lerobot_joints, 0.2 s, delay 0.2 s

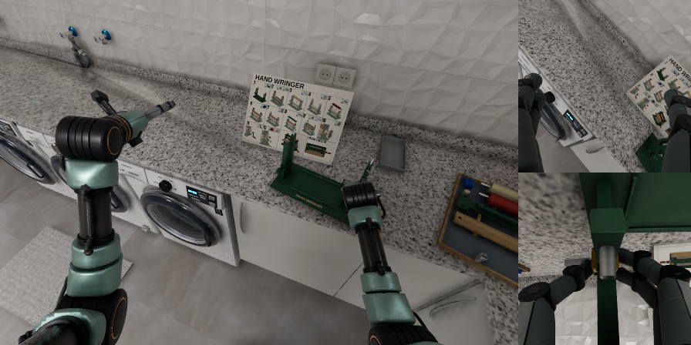R joints 11 2 89 -23 -61 -56, 625 -335 103, 62 -36 -69, 50 87 -1, 20, tips 0 -19 145, 12 19 147, -12 18 146. L joints 22 11 122 4 -83 126, 633 288 385, 87 7 -49, 29 -87 40, 126, tips 0 75 145, 12 -74 147, -12 -74 147. Torso joints 899. Base. Head 0 49. Camera 132 0 757, 66 0 -75, 0 -100 0
{"right_j1.pos": 11.1, "right_j2.pos": 2.0, "right_j3.pos": 89.3, "right_j4.pos": -22.5, "right_j5.pos": -60.7, "right_j6.pos": -56.2, "right_grip.pos": 16, "right_thumb_x.pos": 0.0, "right_thumb_y.pos": -18.7, "right_thumb_z.pos": 144.9, "right_index_x.pos": 11.5, "right_index_y.pos": 19.3, "right_index_z.pos": 146.6, "right_middle_x.pos": -11.5, "right_middle_y.pos": 18.4, "right_middle_z.pos": 145.9, "left_j1.pos": 21.8, "left_j2.pos": 10.6, "left_j3.pos": 122.0, "left_j4.pos": 4.1, "left_j5.pos": -82.9, "left_j6.pos": 125.5, "left_grip.pos": 100, "left_thumb_x.pos": 0.0, "left_thumb_y.pos": 75.1, "left_thumb_z.pos": 145.4, "left_index_x.pos": 11.5, "left_index_y.pos": -74.1, "left_index_z.pos": 146.5, "left_middle_x.pos": -11.5, "left_middle_y.pos": -74.1, "left_middle_z.pos": 146.5, "t1.pos": 898.5, "forward.pos": 0.0, "left.pos": 0.0, "turn_left.pos": 0.0, "pan.pos": 0.0, "tilt.pos": 48.7}

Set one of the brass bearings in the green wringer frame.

{"right_j1.pos": 11.1, "right_j2.pos": 2.2, "right_j3.pos": 89.3, "right_j4.pos": -22.5, "right_j5.pos": -60.7, "right_j6.pos": -56.2, "right_grip.pos": 22, "right_thumb_x.pos": 0.0, "right_thumb_y.pos": -23.2, "right_thumb_z.pos": 145.1, "right_index_x.pos": 11.5, "right_index_y.pos": 23.8, "right_index_z.pos": 146.8, "right_middle_x.pos": -11.5, "right_middle_y.pos": 22.4, "right_middle_z.pos": 146.5, "left_j1.pos": 21.8, "left_j2.pos": 10.6, "left_j3.pos": 122.0, "left_j4.pos": 4.1, "left_j5.pos": -82.9, "left_j6.pos": 125.5, "left_grip.pos": 100, "left_thumb_x.pos": 0.0, "left_thumb_y.pos": 75.2, "left_thumb_z.pos": 145.4, "left_index_x.pos": 11.5, "left_index_y.pos": -74.1, "left_index_z.pos": 146.5, "left_middle_x.pos": -11.5, "left_middle_y.pos": -74.1, "left_middle_z.pos": 146.5, "t1.pos": 898.6, "forward.pos": 0.2, "left.pos": 0.2, "turn_left.pos": 0.0, "pan.pos": -0.1, "tilt.pos": 48.7}
